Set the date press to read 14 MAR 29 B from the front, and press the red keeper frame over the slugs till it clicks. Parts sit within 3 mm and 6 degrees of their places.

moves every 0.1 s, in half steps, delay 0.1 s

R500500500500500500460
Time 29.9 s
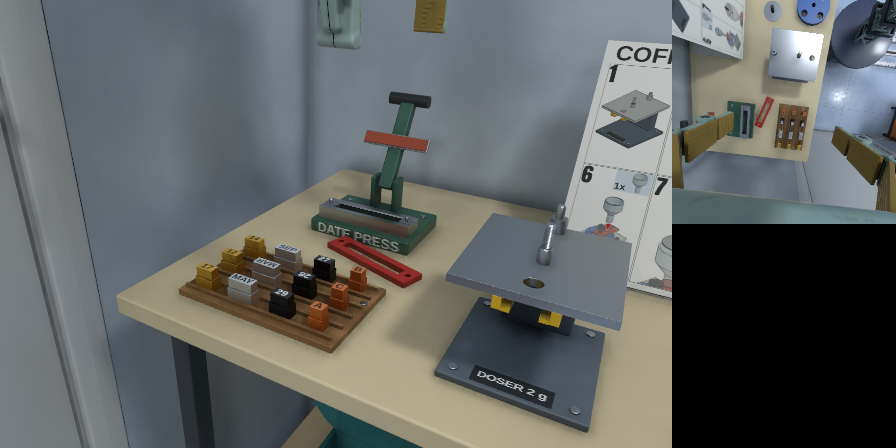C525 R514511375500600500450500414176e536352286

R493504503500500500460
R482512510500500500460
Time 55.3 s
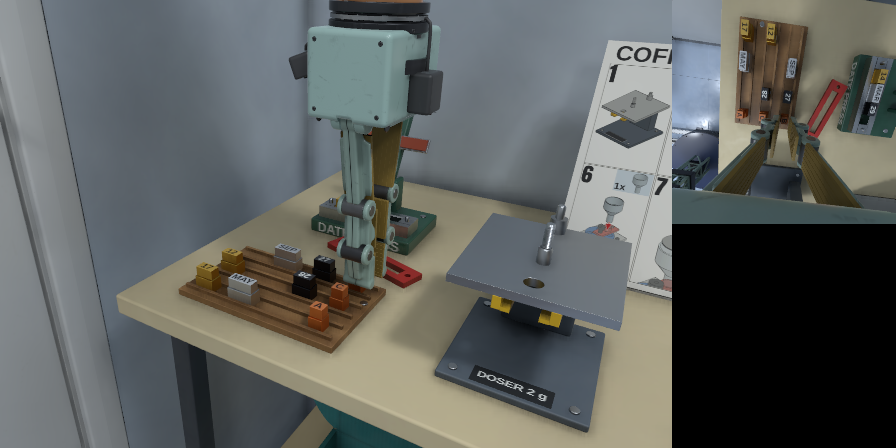C525 R511568376500600500550500587012e527384316

hold
hold
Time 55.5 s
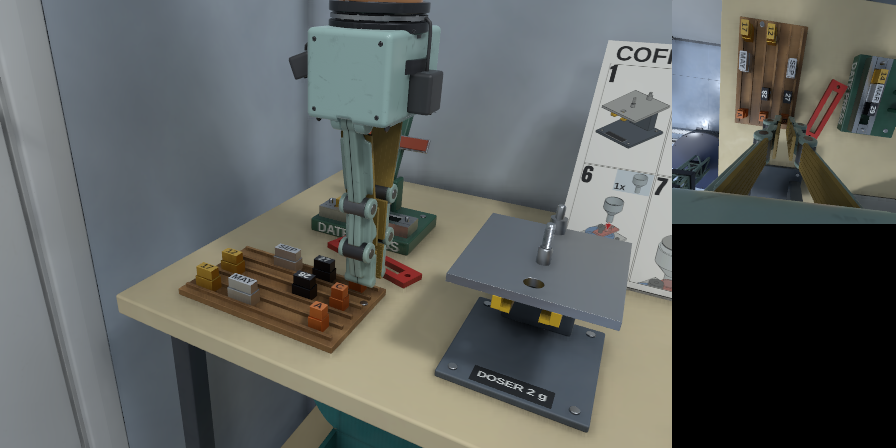C525 R511568376500600500550500587011e527384316

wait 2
R500484500
R501466503
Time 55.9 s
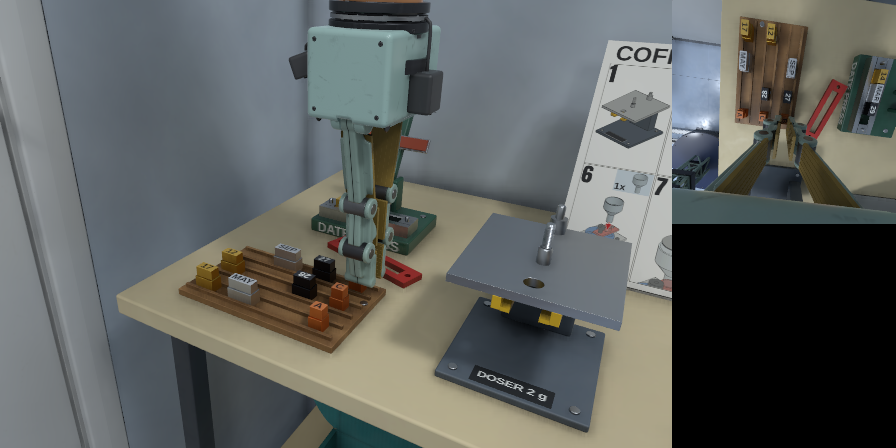C525 R511568376500600500550500587011e527383315

R505446515
R512440533
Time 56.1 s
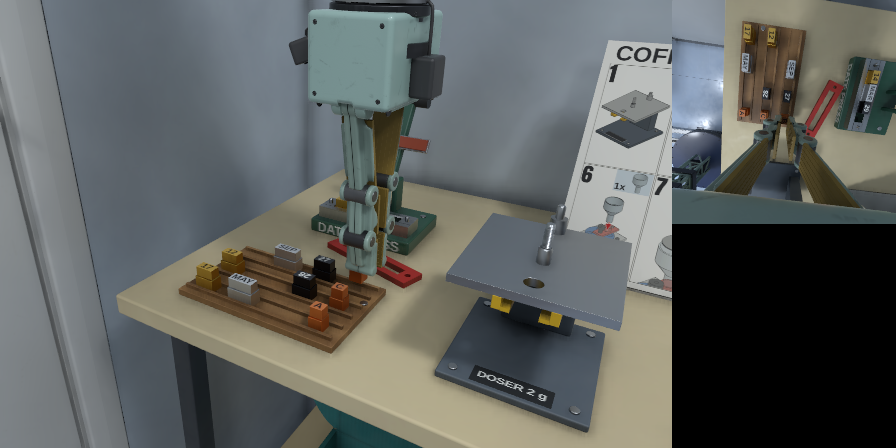C525 R511562377500600501550499587011e528380313

R525456562
R534482586
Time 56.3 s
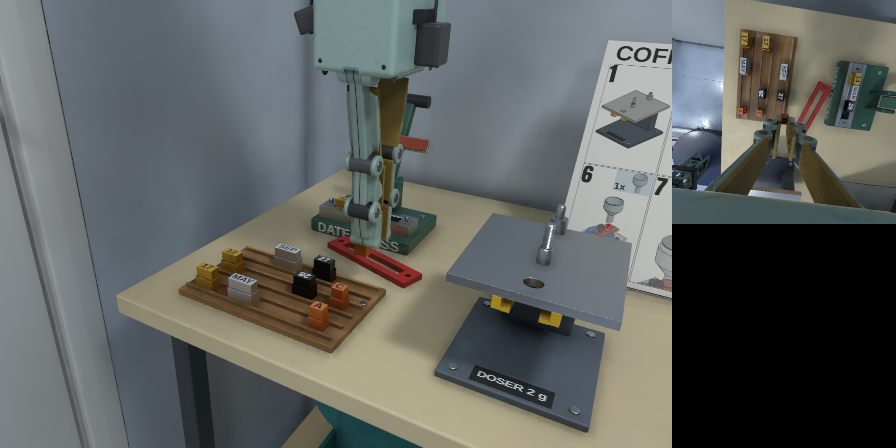C525 R514556383500600500550500587011e530379313

R538500599
R538502599
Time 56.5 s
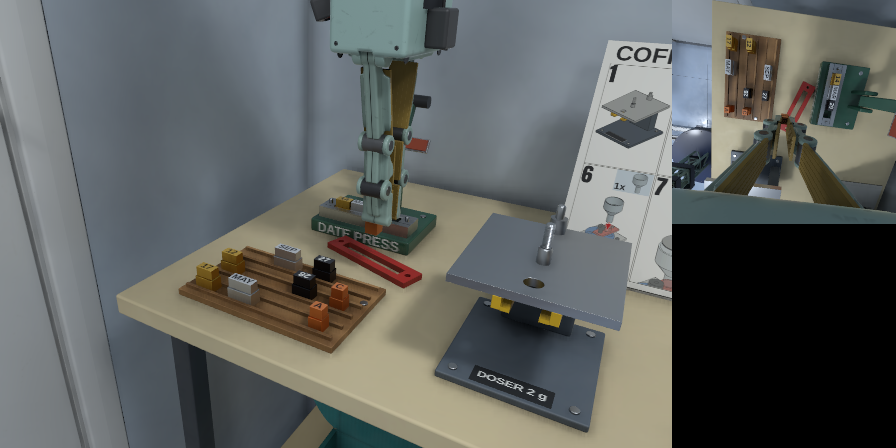C525 R518556393500600498550502587011e534384317

R537502593
R532504581
